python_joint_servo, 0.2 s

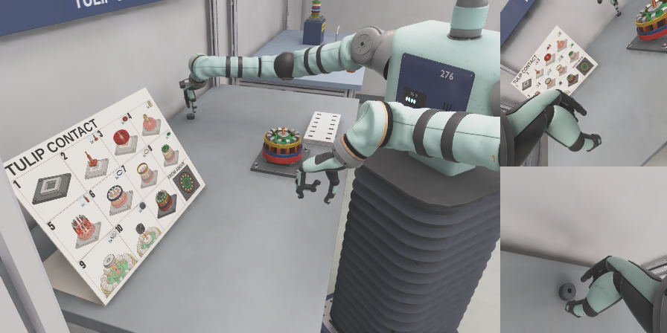R joints 28 66 -3 54 56 -90 93, 435 -736 46, 0 2 -100, 7 -100 -2, 26, tips 13 13 105, 13 66 105, 5 36 62. L joints 90 59 -84 122 78 -58 65, 443 53 138, 0 0 -100, -70 71 0, 25, tips 13 -13 104, 13 -66 106, 5 -36 62. Torso joints 264. Base. Camera 832 525 563, -39 -76 -51, -89 45 1
right.servo_j([0.490, 1.150, -0.046, 0.934, 0.969, -1.576, 1.619])
right.gripper.move(0.026)
right.move_thumb(0.013, 0.013, 0.105)
right.move_index(0.013, 0.066, 0.105)
right.move_middle(0.005, 0.036, 0.062)
left.servo_j([1.572, 1.027, -1.458, 2.131, 1.364, -1.018, 1.126])
left.gripper.move(0.025)
left.move_thumb(0.013, -0.013, 0.104)
left.move_index(0.013, -0.066, 0.106)
left.move_middle(0.005, -0.036, 0.062)
torso.move(0.264)
base.move(0.000, 0.000, 0.000)

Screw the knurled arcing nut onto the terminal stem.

right.servo_j([0.529, 1.122, -0.075, 0.876, 0.915, -1.572, 1.678])
right.gripper.move(0.025)
right.move_thumb(0.013, 0.012, 0.105)
right.move_index(0.013, 0.065, 0.105)
left.servo_j([1.572, 1.028, -1.457, 2.134, 1.363, -1.019, 1.128])
left.move_thumb(0.013, -0.014, 0.104)
left.move_index(0.013, -0.065, 0.106)
